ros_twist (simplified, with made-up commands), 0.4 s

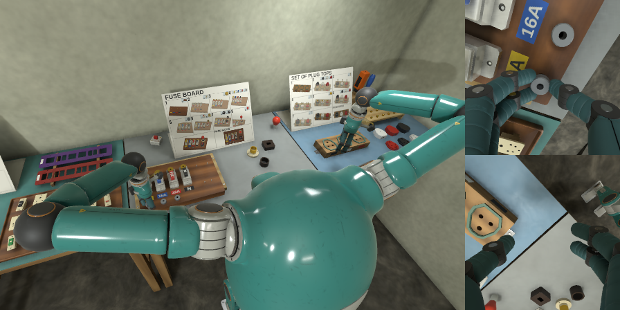R 302 -443 172, 1 -1 -100, -74 67 -1, 63, tips 0 -40 145, 12 39 147, -12 40 147. L 339 387 50, 1 0 -100, -94 -34 -1, 12, tips 0 14 145, 12 -15 146, -12 -13 146. Base. Camera -220 305 856, 63 -28 -72, -35 -93 6

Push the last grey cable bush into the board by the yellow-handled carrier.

right_twist: {linear: {x: 0.000, y: 0.000, z: 0.000}, angular: {x: 0.00, y: 0.00, z: 0.00}}
right_gripper: {position: 0.063}
right_thumb: {thumb_x: 0.000, thumb_y: 0.000, thumb_z: 0.000}
right_index: {index_x: 0.000, index_y: 0.000, index_z: 0.000}
right_middle: {middle_x: 0.000, middle_y: 0.000, middle_z: 0.000}
left_twist: {linear: {x: 0.000, y: -0.001, z: -0.007}, angular: {x: 0.00, y: 0.00, z: 0.00}}
left_gripper: {position: 0.000}
left_thumb: {thumb_x: 0.000, thumb_y: 0.012, thumb_z: 0.004}
left_index: {index_x: 0.000, index_y: -0.009, index_z: 0.005}
left_middle: {middle_x: 0.000, middle_y: -0.008, middle_z: 0.002}
cmd_vel: {linear: {x: 0.000, y: 0.000}, angular: {z: 0.000}}
